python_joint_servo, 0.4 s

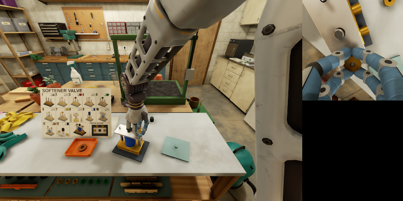R joints -34 16 119 0 45 74, 644 249 151, 0 0 -100, 76 -65 0, 0, tips 19 -8 147, 18 6 147, -18 8 148, -18 -6 148. Torso joints 439. Camera 288 190 552, 84 0 -54, 0 -100 0
arm.servo_j([-0.586, 0.274, 2.072, -0.002, 0.791, 1.289])
arm.gripper.move(0.000)
arm.move_thumb(0.019, -0.008, 0.147)
arm.move_index(0.018, 0.006, 0.147)
arm.move_middle(-0.018, 0.008, 0.148)
arm.move_ring(-0.018, -0.006, 0.148)
torso.move(0.439)

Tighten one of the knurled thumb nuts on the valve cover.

arm.servo_j([-0.581, 0.251, 2.026, -0.001, 0.862, 1.195])
arm.gripper.move(0.003)
arm.move_thumb(0.019, -0.011, 0.147)
arm.move_index(0.018, 0.009, 0.147)
arm.move_middle(-0.018, 0.011, 0.148)
arm.move_ring(-0.018, -0.008, 0.148)
